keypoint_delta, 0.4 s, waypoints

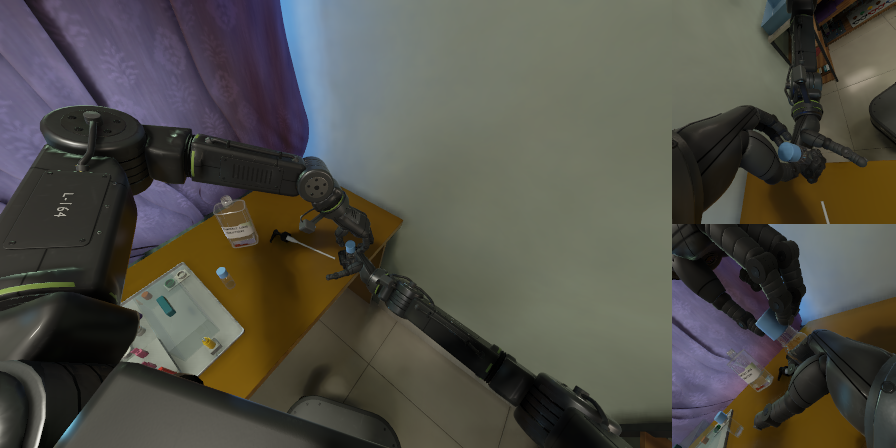R -13 527 341, -100 7 5, 5 -5 100, 29, tips 13 -12 102, 14 28 52, 4 31 57, -8 27 50, -20 33 46. L 36 465 338, -8 99 7, -98 -9 18, 30, tips 12 -18 104, 20 -61 105, 5 -60 105, -8 -34 55, -18 -33 50. Base. Head 14 49. Camera 1397, 0 75 66, 100 0 0

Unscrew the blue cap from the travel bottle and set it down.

R500500500501500495501500504t500500500i500505495m500504493r500503496l503502499 L500500501512502496491500501t501493500i500507500m501508500r500500500l500500500 B500500500 E499500
